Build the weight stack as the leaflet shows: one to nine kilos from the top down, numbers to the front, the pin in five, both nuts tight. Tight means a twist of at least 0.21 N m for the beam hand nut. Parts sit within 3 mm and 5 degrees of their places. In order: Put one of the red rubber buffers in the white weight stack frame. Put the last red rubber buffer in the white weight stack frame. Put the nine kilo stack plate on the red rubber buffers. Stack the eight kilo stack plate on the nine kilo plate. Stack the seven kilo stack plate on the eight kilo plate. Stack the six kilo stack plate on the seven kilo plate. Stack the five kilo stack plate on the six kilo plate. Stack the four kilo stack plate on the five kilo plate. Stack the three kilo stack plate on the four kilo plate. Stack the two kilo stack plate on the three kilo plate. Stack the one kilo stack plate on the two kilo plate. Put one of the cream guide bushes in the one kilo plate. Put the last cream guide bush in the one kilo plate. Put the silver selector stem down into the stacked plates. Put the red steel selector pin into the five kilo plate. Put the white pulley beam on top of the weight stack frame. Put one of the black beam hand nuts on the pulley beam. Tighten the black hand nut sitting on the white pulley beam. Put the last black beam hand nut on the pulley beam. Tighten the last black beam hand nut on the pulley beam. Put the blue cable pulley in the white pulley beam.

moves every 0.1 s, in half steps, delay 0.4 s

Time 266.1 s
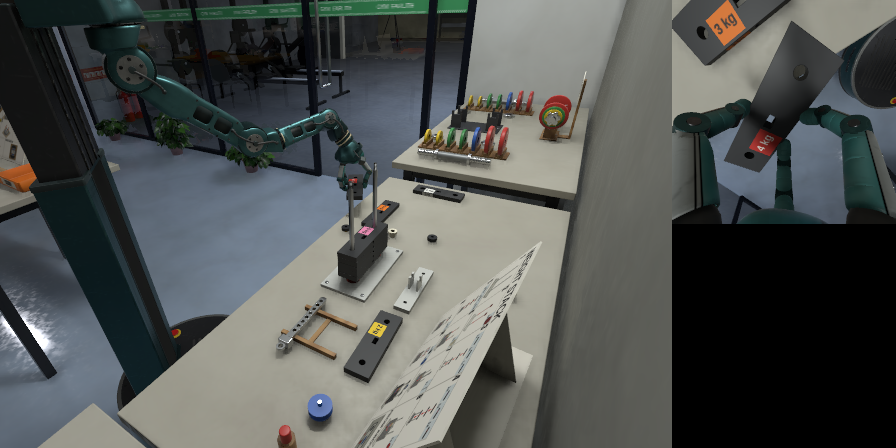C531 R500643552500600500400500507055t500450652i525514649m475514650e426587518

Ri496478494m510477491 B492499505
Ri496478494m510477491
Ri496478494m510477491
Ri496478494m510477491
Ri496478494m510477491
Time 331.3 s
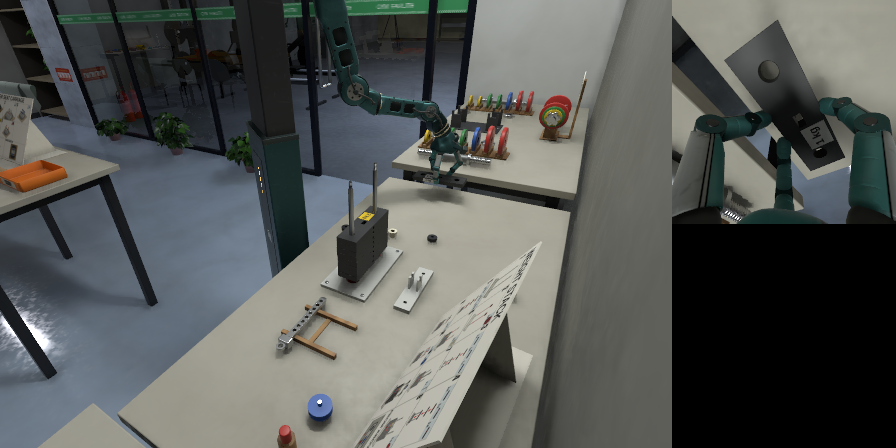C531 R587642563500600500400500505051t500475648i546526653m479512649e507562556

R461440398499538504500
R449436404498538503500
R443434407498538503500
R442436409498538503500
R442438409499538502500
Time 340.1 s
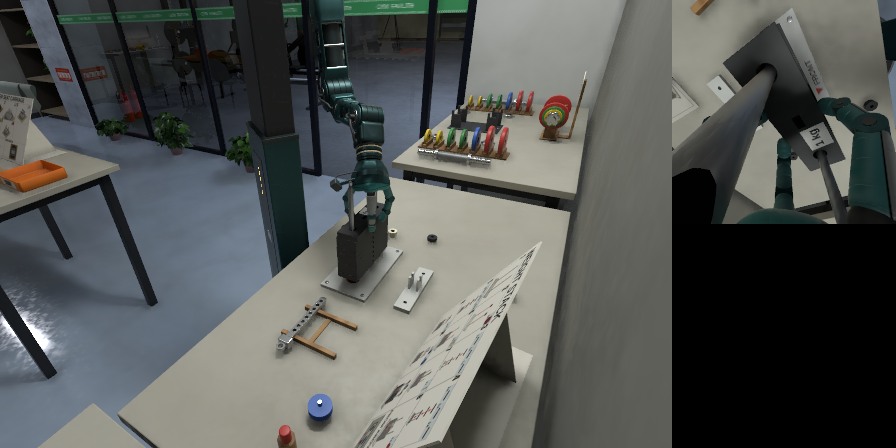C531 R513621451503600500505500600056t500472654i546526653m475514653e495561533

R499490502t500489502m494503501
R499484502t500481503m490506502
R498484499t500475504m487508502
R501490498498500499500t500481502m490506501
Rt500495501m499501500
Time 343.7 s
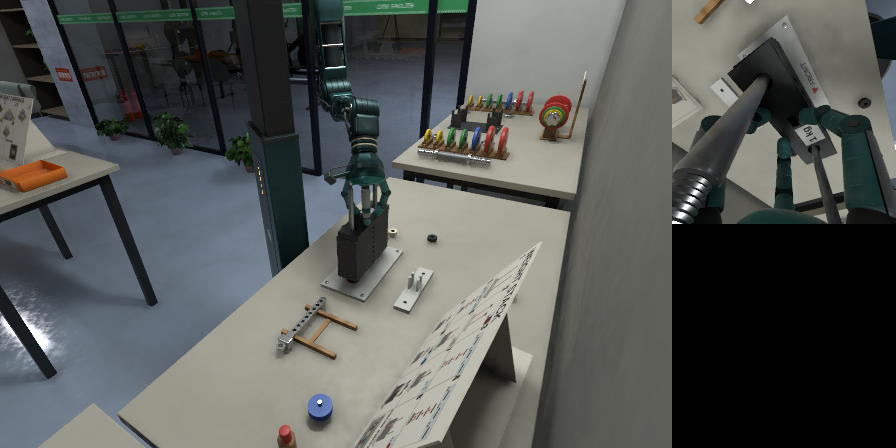C531 R511616452504600500508499600040t500473653i525515650m476514652e494562533

R498500499
R498506499
R500508500
R500506500
hold
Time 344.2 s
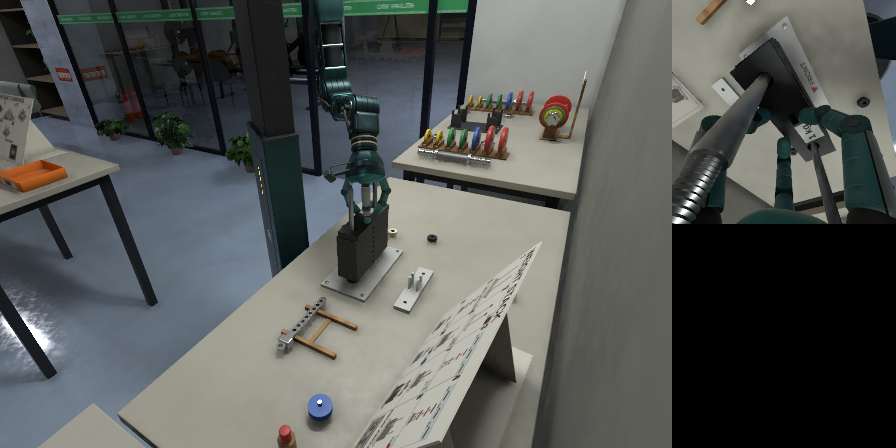C531 R510615452504600500508499600040t500473653i525515650m476514652e494562533

hold
hold
R500494500
R500490500
R500492500500502500500
R499498502
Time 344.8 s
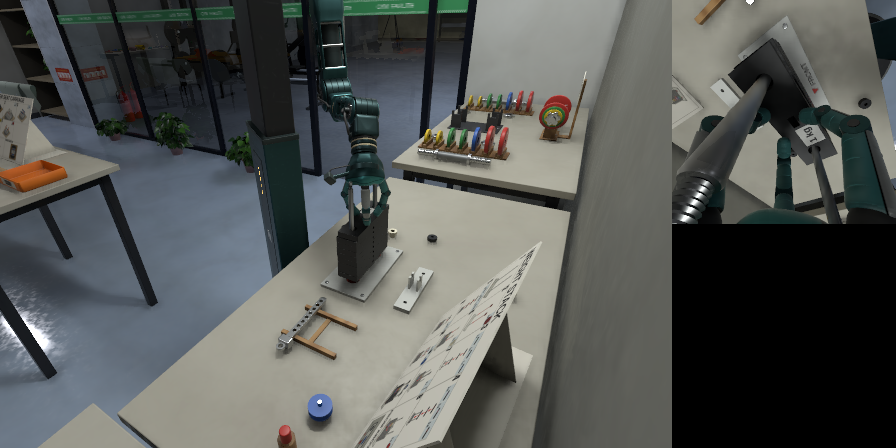C531 R510616451504600500508499600040t500473653i525515650m476514652e494562533

R500504500
R500510500
hold
hold
hold
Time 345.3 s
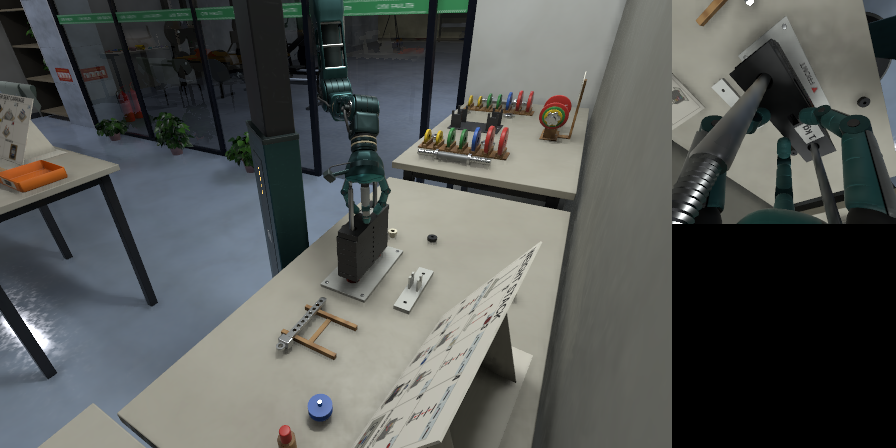C531 R510615452504600500509499600040t500473653i525515650m476514652e494562533

Rt500492500i505503503m494504501
Rt500488500i509505503m490506501
Rt500490500m491505500
hold
hold
hold
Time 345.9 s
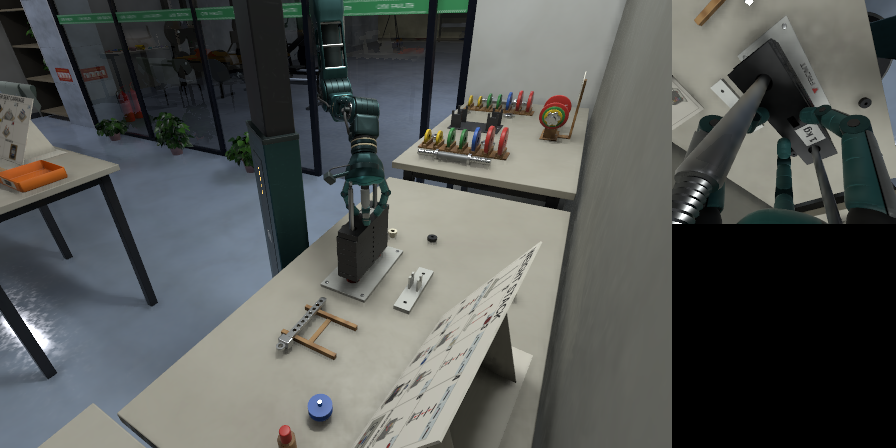C531 R510616452504600500509499600046t500468653i528516651m473515653e494562533

hold
hold
Rt500495500i505503500m495503500
Rt500489500i509505500m490505500
Rt500487500i512507500m488507500
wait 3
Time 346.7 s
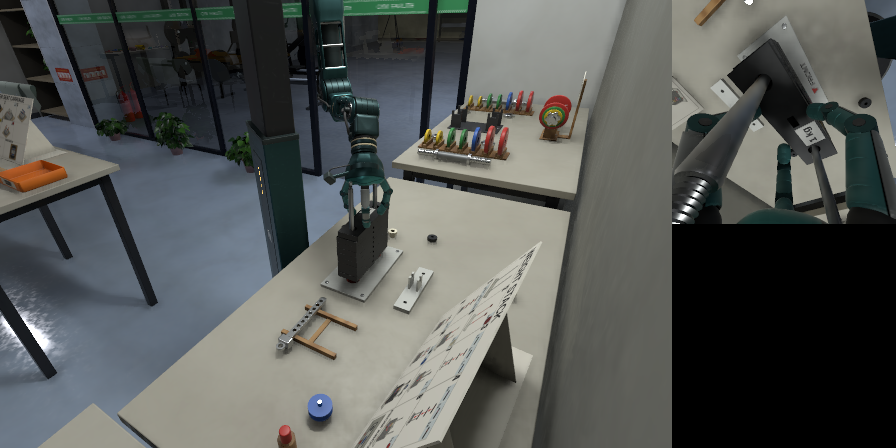C531 R510616452504600500509499600063t500460653i535520653m466520652e494562533

R503500502500496503500
R509502507499490507500
R511502509499490507500
hold
R502500501500498500500
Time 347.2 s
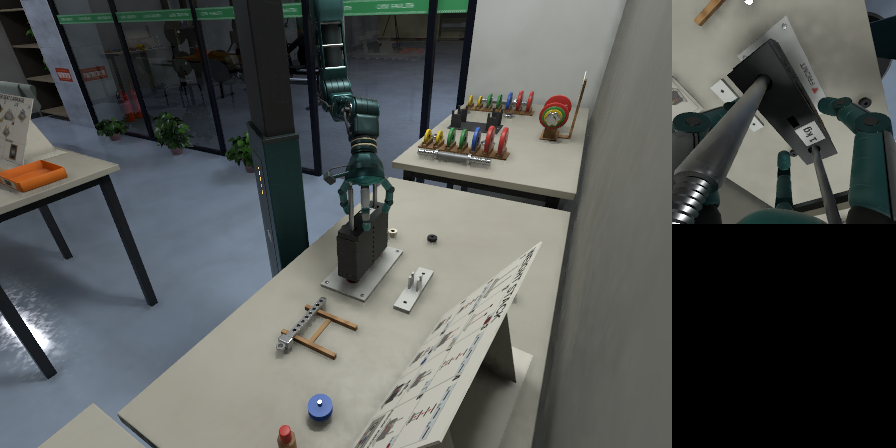C531 R510616452504600500509499600090t500447653i546527653m454527652e494562533

hold
hold
R498508499
R500516500
R500518500498500499500
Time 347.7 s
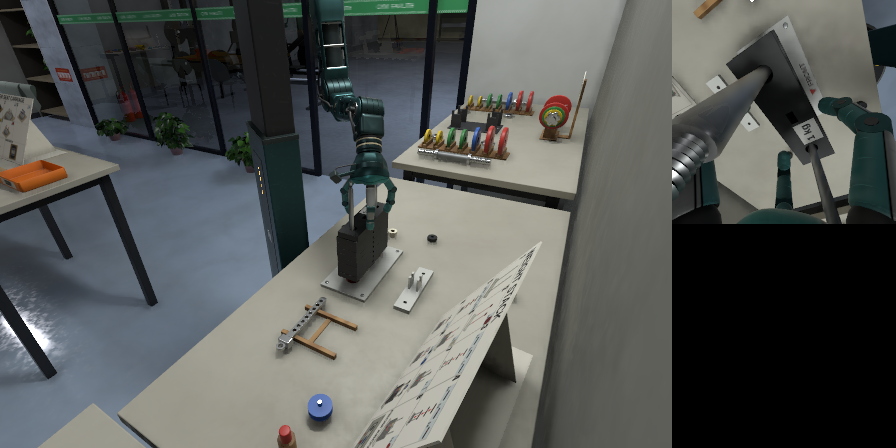C531 R512617453500600500503500600090t500447653i546527653m454527652e495562534

R500518500
hold
hold
R500500500
hold
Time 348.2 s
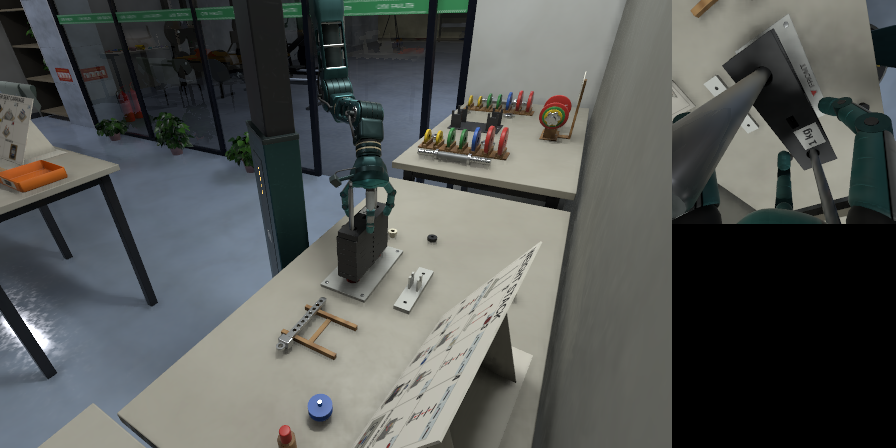C531 R512619453500600500503500600090t500447653i546527653m454527652e495562534

Rt500503500i498499500m503499500
Rt500505500i496498500m504497500
hold
Rt500505500i496498500m504497500
Ri496498500m504498500
Rt500503499i496498499m504498499
Rt500512498i485492497m514492497
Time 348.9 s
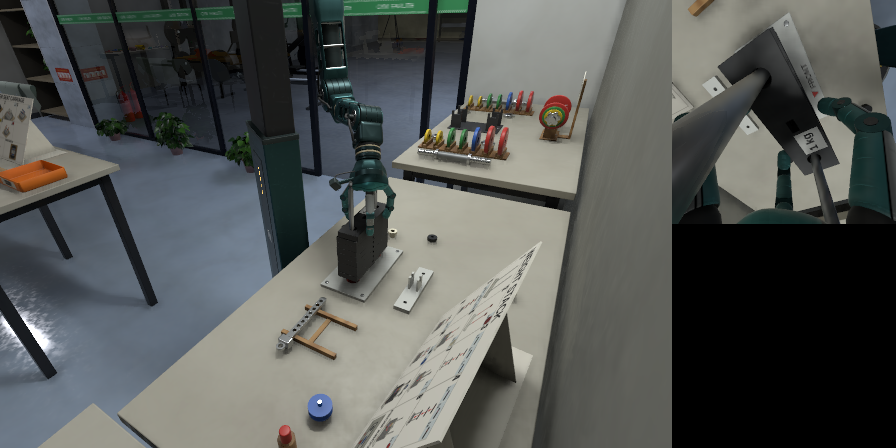C531 R512621453500600500503500600086t500450653i545526653m456526652e494562534

Rt500519496i477487494m523487494
Rt500516497i480488495m519489496
R496498499500502500500t500508498i485491497m510494498
R493498499t500502499i489493498m504498499
R493500499500502500500t500499500i491495499m501500500
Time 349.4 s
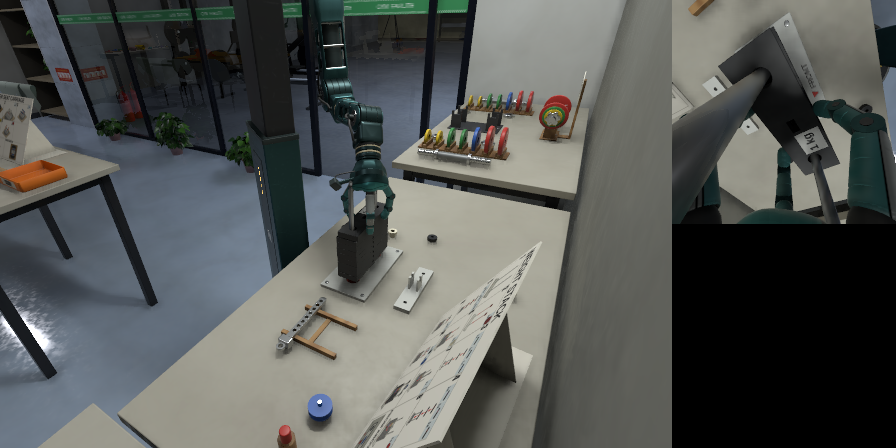C531 R512621453500600500503500600073t500455652i540523652m462522652e494562534

Rt500498500i493496499m499501500
Rt500497501i495497500m498501501
Rt500497501i496498500m497502501
Rt500497501i497498500m496502501
R500500497t500498500i498499499
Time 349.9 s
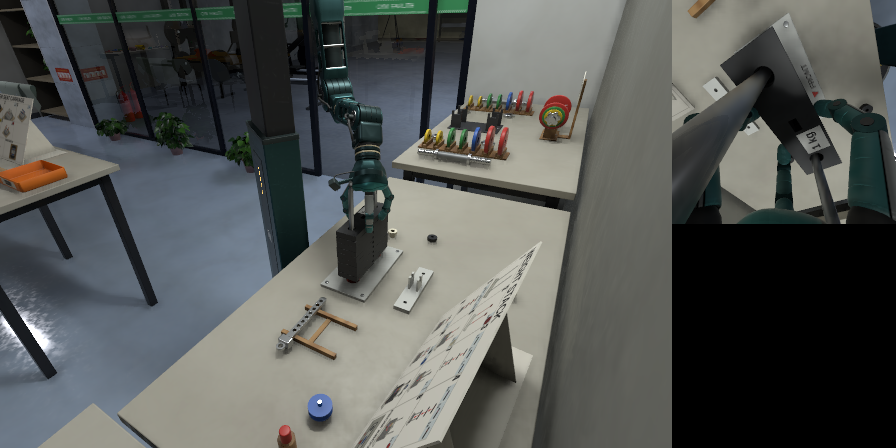C531 R511621453501600500504500600067t500461651i541524652m467519651e494562534

Rm498501500
R502500497500502500500t500499500
Ri499499500m499501500
Ri497498500m500500499
Rt500502500i495497500m502499500
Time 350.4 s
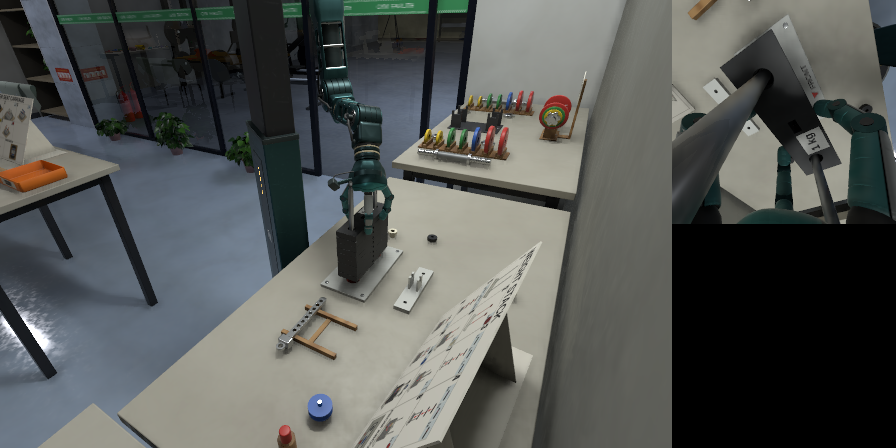C531 R511621452500600500504500600074t500456652i541524652m462522652e494562534

Rt500503499i494496499m504498499
hold
Rt500507498i488493498m508495498
Rt500512498i481489496m514492497
Rt500514497i479488495m516491496
R500498497t500510498i481489496m512493497
R498498496t500504499i485491497m506497498
Rt500501500i488493498m501499500
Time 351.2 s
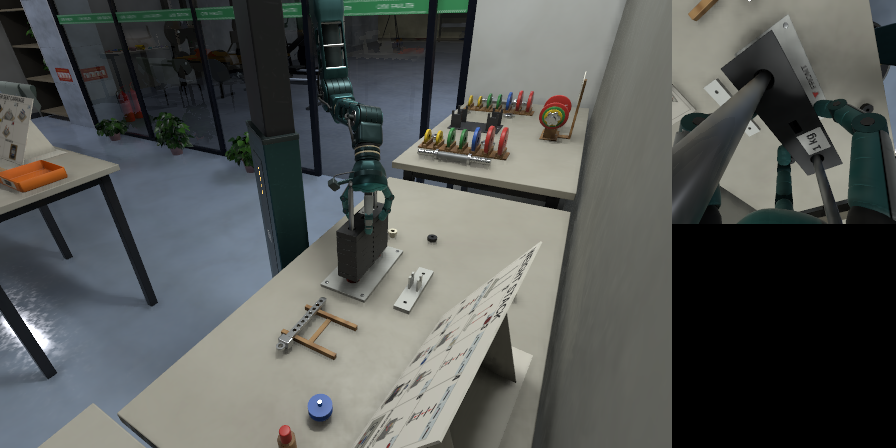C531 R511621452500600500505500600069t500458652i541524652m466520651e495562533

Rt500498500i491495499m499501500
Rt500497500i493496499m497502500
Rt500496501i494497500m496502501
Ri495497500m496502501
R501500496t500501500i491495499m502499500
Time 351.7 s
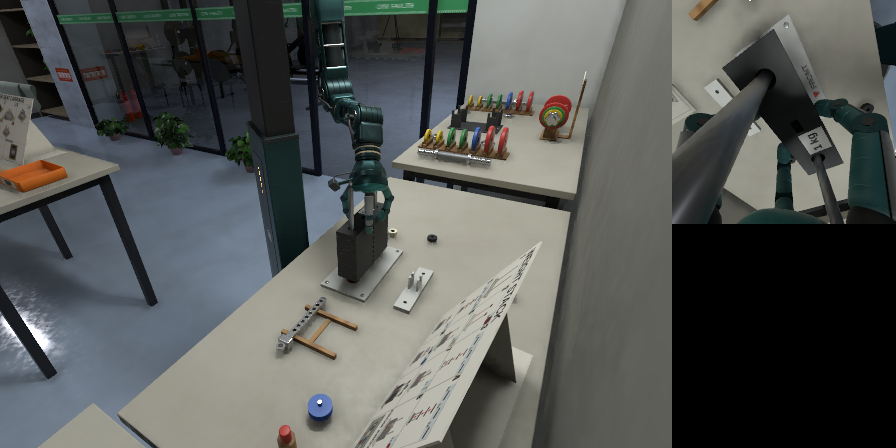C531 R511621452500600500505500600066t500462651i542524652m468518651e495561533

Rt500506498i487492497m507496498
R502498497t500507498i485491497m509495498
Ri486492497m506496498
Rt500503500i488493498m504498499
Rt500502500i489494498m502499499
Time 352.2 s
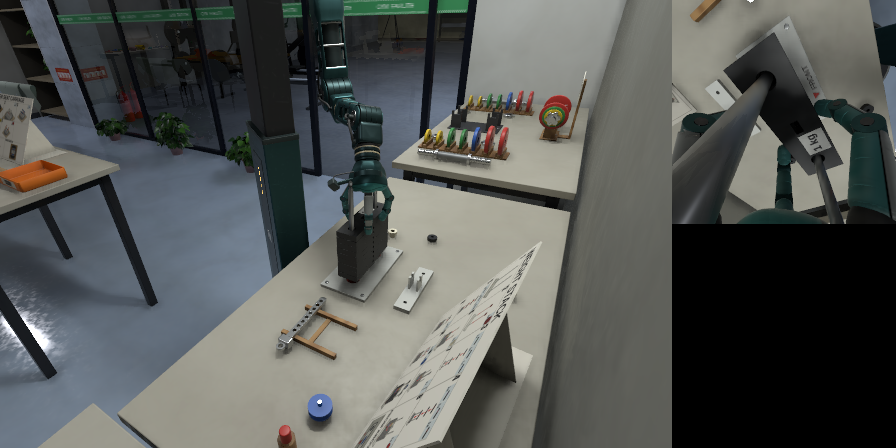C531 R511621451500600500505500600070t500458652i542524653m465520652e495561533

Rt500481500i516510500m484509501
Rt500474499i519511499m482511501
Rt500474498i519511498m481511501
Rt500494499i507504498m491505499
Rt500506501i498499500m499501500
Rt500510502i494497501m503498500
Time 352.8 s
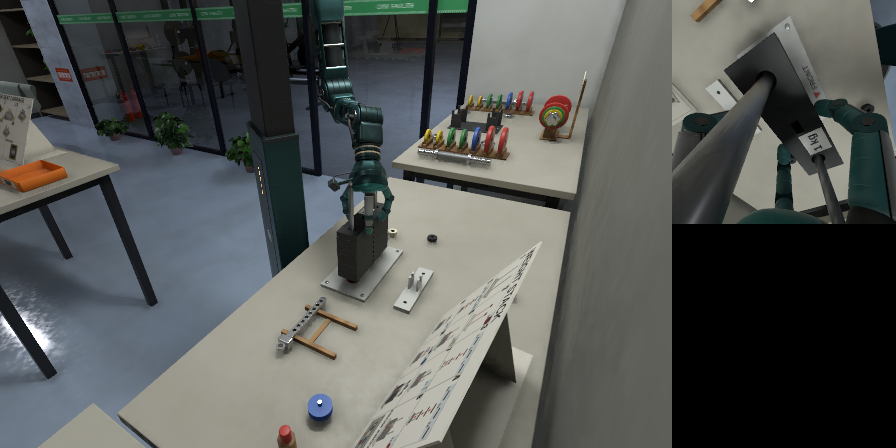C531 R511621451500600500505500600072t500457652i543525653m465520651e495561533

Ri495497501
hold
hold
hold
hold
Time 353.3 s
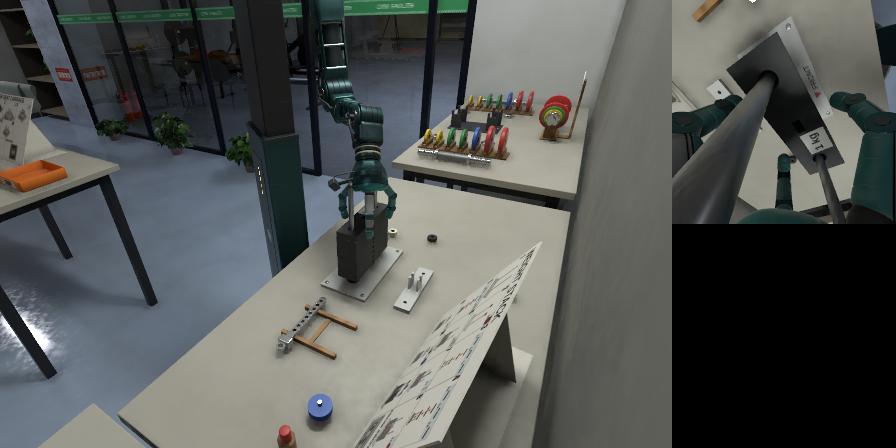C531 R511621451500600500505500600105t500441652i557533652m449529652e495561532

R499472502t500499500i497498500m503499500
R499442502t500504500i492496500m507496500
R495414503t500508500i489494500m511494500
R491396505t500509500i489494500m510494500
R493384502t500510500i489494500m510494500
R505382504501504498500t500511500i490494500m510494500
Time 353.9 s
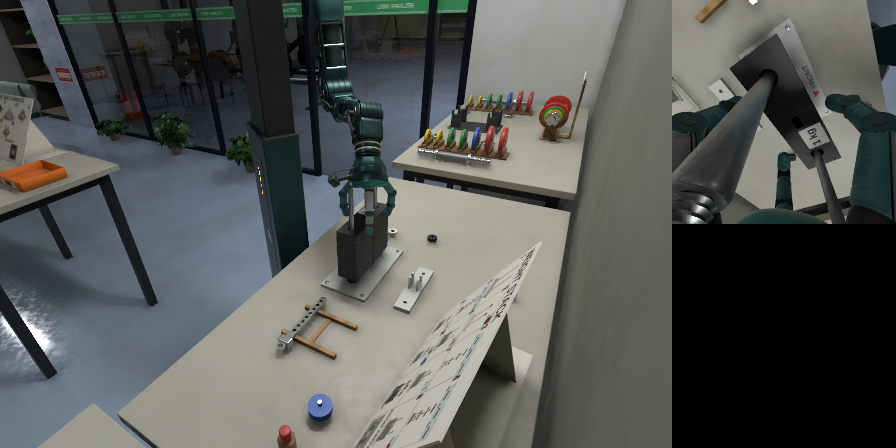C531 R511616451500600500505500600098t500443652i553530652m452527652e495561533

R535402520506520489500t500512500i490494500m510494500
R567428538510536480500t500512500i490494500m504497500
R583456550511548473500t500505500i496498500m504498500
R586480555510554467500t500504500i496498500
R578500556509554466500t500502499i497498499m503498499
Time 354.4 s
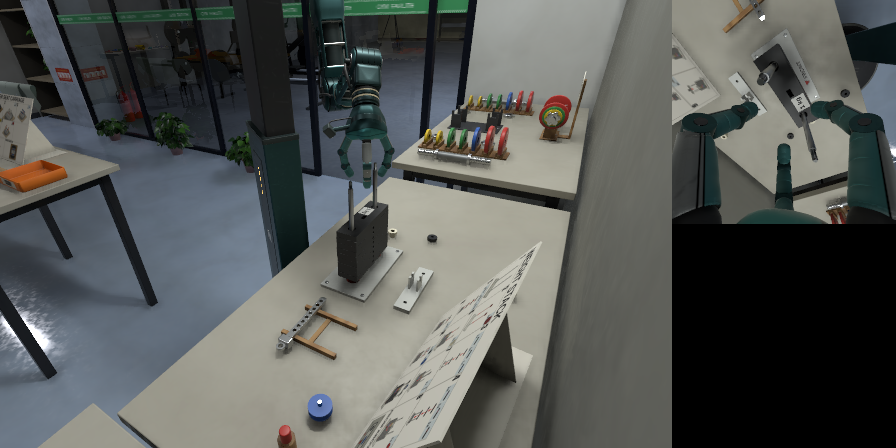C531 R511588453502600499508501600064t500459652i537521652m468519652e496560528

R568512553508554468500t500508498i491495497m509495497
R554524550508554468500t500501500i499500500m501500500
R546532549506554467500t500504499i495497499m505497499
R533540549506556467500t500497501i502501502m496502502
R521546547508556468500
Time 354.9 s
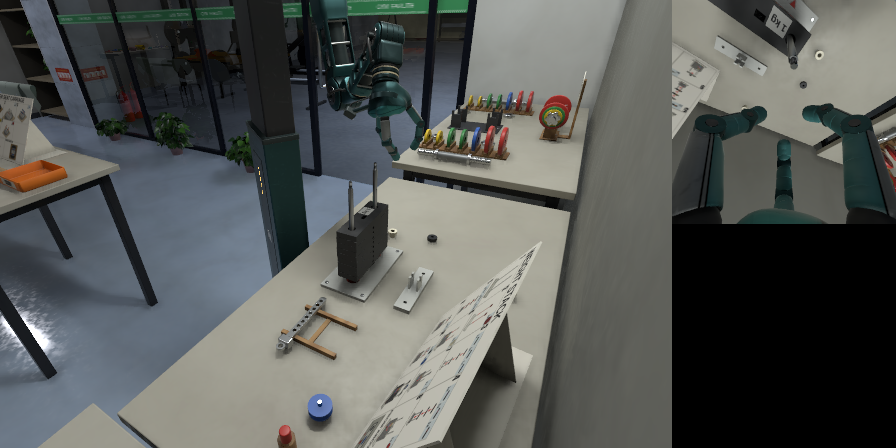C531 R533580466530595499550485585047t500469652i528516652m473515652e501560529

R511554544508556471500
R502560540509556472500
R491566534511558473500
R485572529513558477500
R482578526516558480500
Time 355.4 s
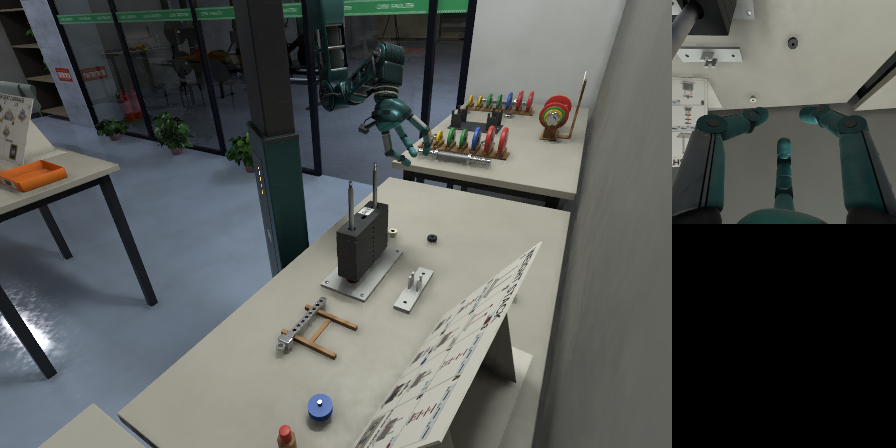C531 R544591479553583482578461549044t500470652i526515652m474515653e495564546

R480582522516558480500
R478580521516560480500
R481576521516560482500
R481572521515558481500
R481570524515558481500
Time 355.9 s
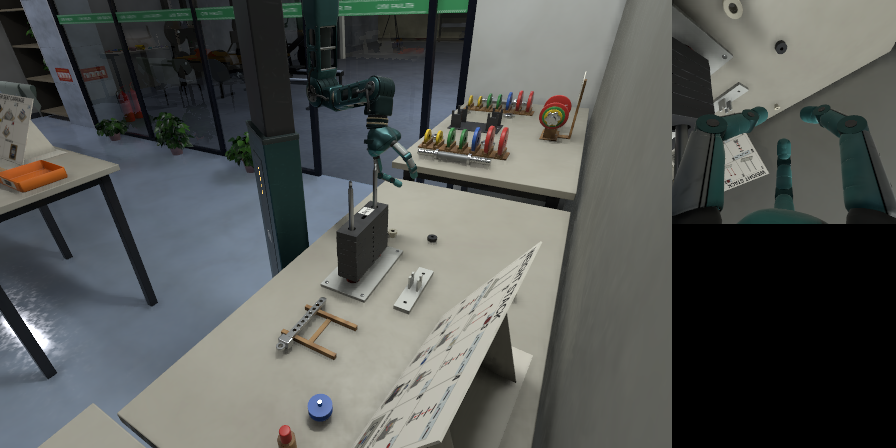C531 R541610487555574461580440499045t500469652i527515653m474515653e484564561

R481566524514556483500
R483564522514550486500
R485558519511538489500
R490548513506524492500
R495528506502510497500
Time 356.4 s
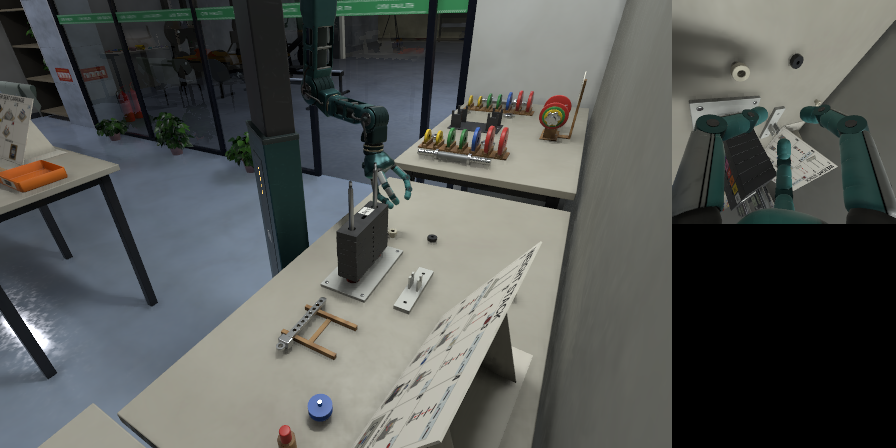C531 R535631493541572444553431451045t500469652i527515653m474515653e480563566

hold
hold
hold
Rt500510503i502501500m498501500
Rt500521495
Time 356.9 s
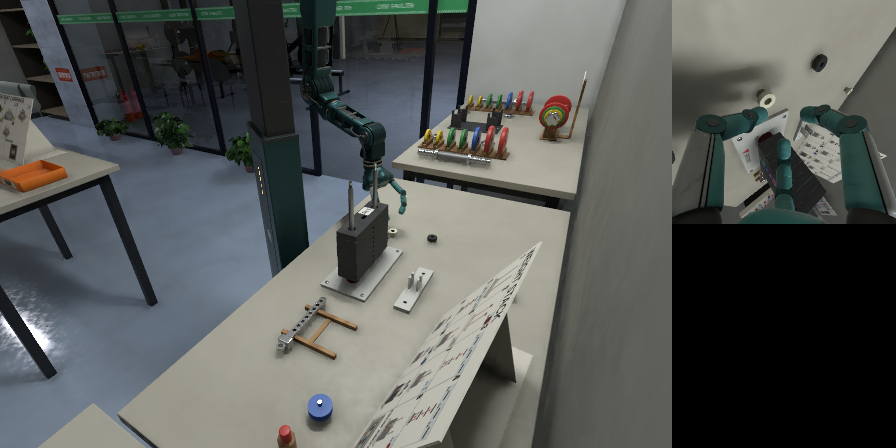C531 R532643496532573439534432435045t500469652i527515653m474515653e479563565

Rt500529486
Rt500530481
Rt500525480
Rt500520483
Rt500517484
Rt500515482
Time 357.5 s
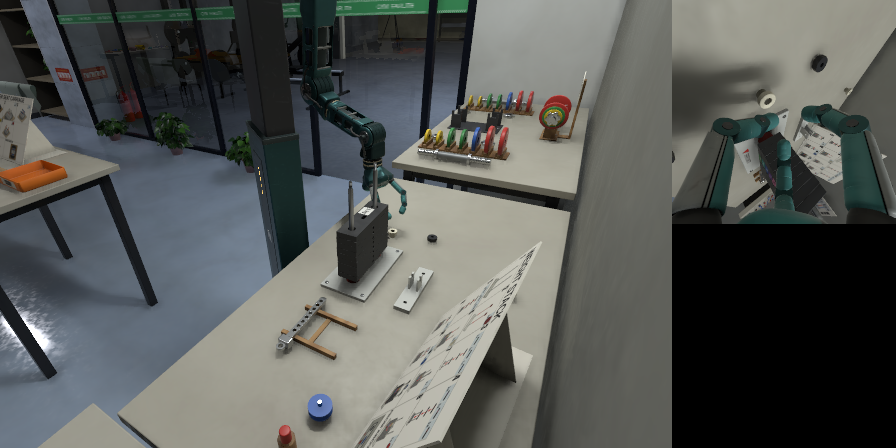C531 R532643496532573440534432435034t500489648i528516653m472516653e479563565

Rt500511482
Rt500505490
Rt500501495
Rt500499496
R500506500t500500496
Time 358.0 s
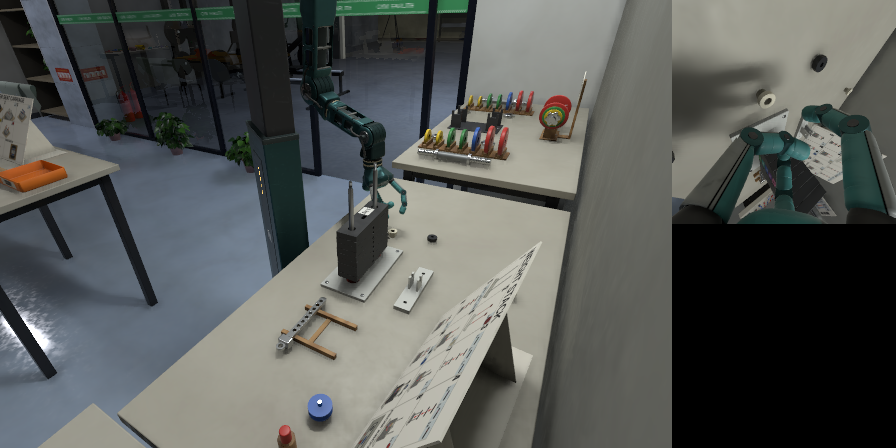C531 R532643496532573440534432435043t500524619i528516653m472516653e479563565

R500528500t500500496
R503550500500502500500
R503554500
R500550500
R500540500
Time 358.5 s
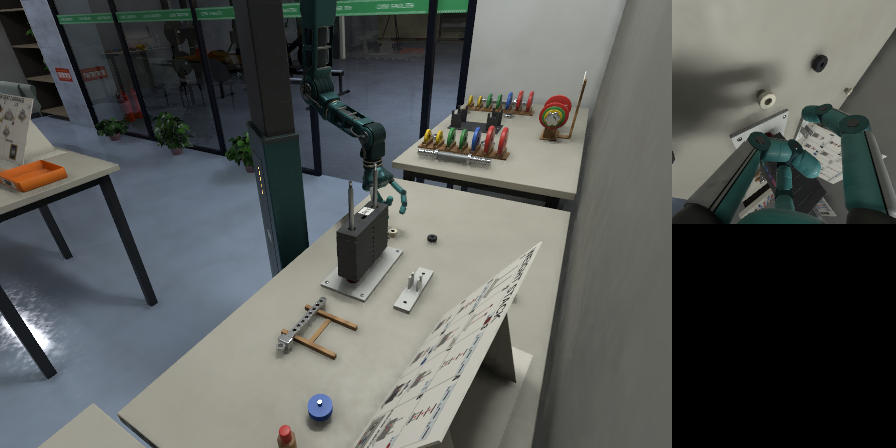C531 R532643496532573440534432435046t500528605i528516653m472516653e479563565

R499530502t500500501
R499516502
Rt500500502
Rt500501502
Rt500501503
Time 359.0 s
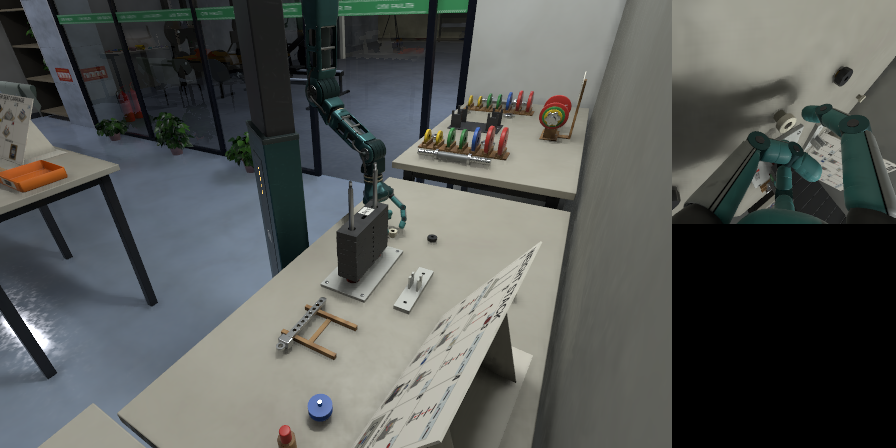C531 R532656496531573439533432435046t500529603i528516653m472516653e484564560

Ri491495500m509495500
Ri490494500m510494500
Ri490494500m510494500
Rt500500499i493496499m507496499
Ri491495499m508495499
Ri488493497m512493497
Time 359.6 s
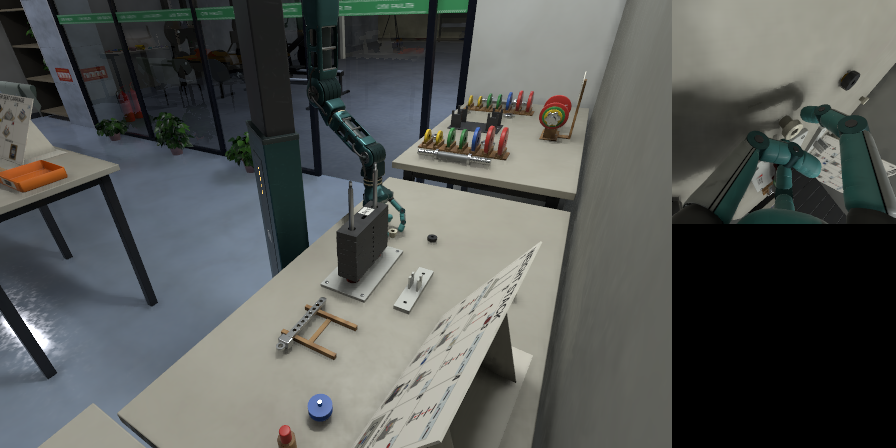C531 R532658496531573439534432435041t500530607i525514653m475514653e485564559

Ri487493496m513493496
Ri485491494
Ri483490491
hold
R500502500
hold
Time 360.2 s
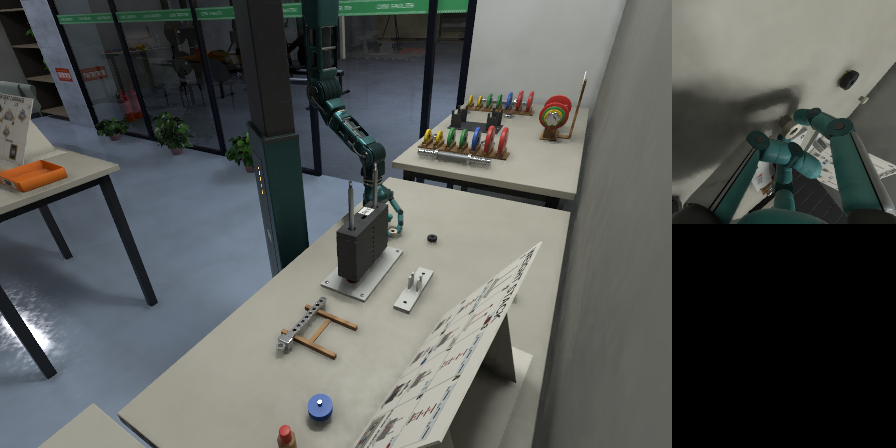C531 R532658496532573439533432435033t500530606i519511655m481511655e485564559

hold
R500484500
R500464500
R500450500
R500444500
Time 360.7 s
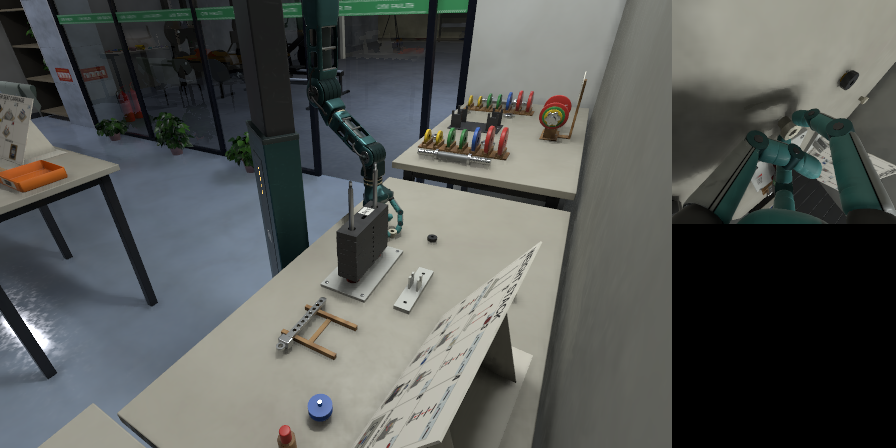C531 R532658496532573439533432435033t500530606i517510653m479512656e485564559

R500450500
R501460498
R500478500
hold
hold
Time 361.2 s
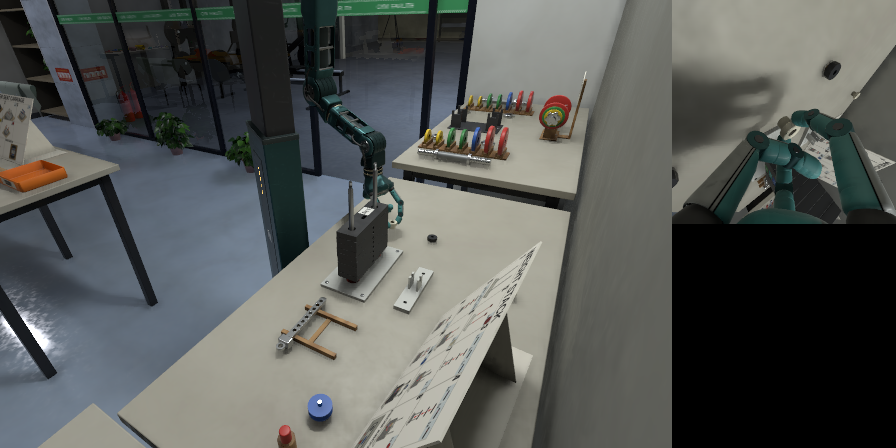C531 R532648496531573440534432435033t500530606i517510653m479512656e481563563

hold
R504484472500518500500
R509464446502538501500
R516434434500550503500
R521410438499556504500
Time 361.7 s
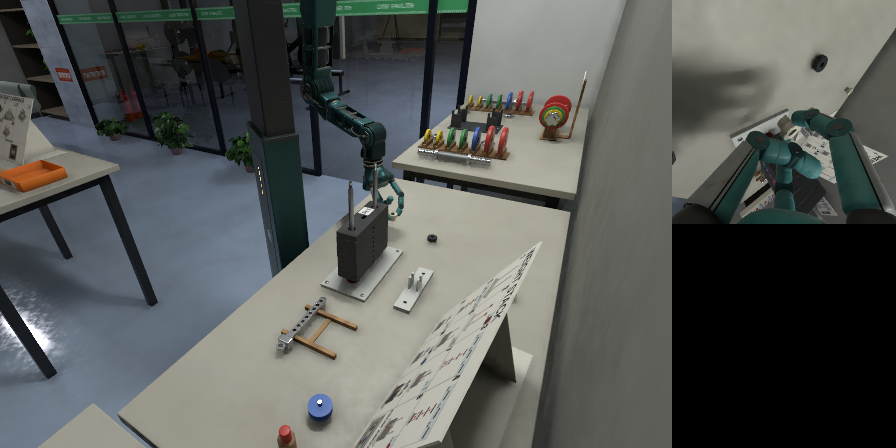C531 R532643496531573439534432435033t500530606i517510653m479512656e479563565

R522398443498556503500
R519394446499554502500
R514396440500552500500
R507402429498550499500
R495414419500552500500
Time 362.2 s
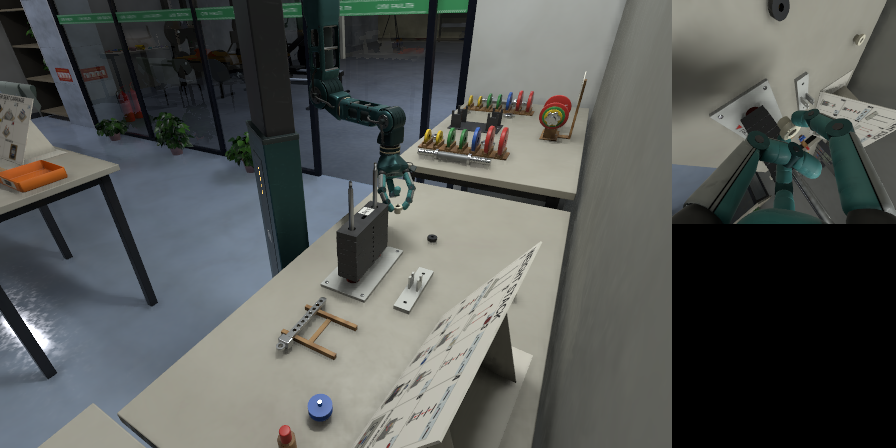C531 R535626482504573432507432427033t500530606i517510653m479512656e487564557

R483426415500556500500
R473440421502560501500
R466452433502562501500
R459460445499562502500
R454464451499562502500
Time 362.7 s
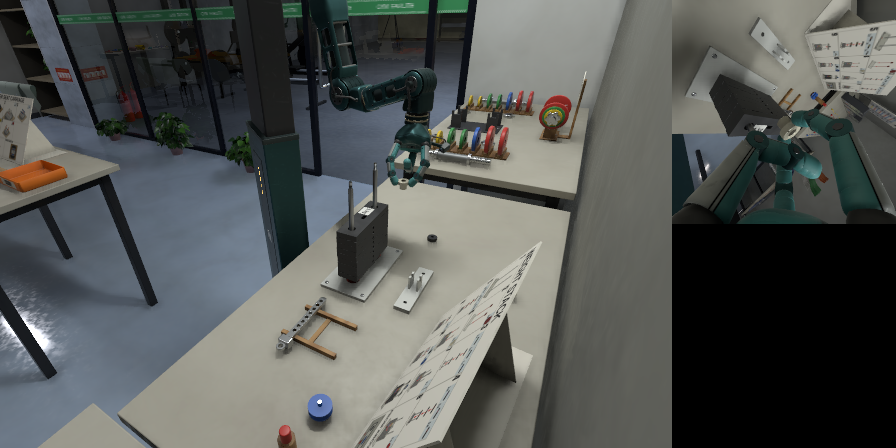C531 R535600464471573438471432433033t500530606i517510653m479512656e503562538

R451462456497562500500
R447460458496562499500
R440458460495562496500
R434456464495560496500
R436468475498552499500
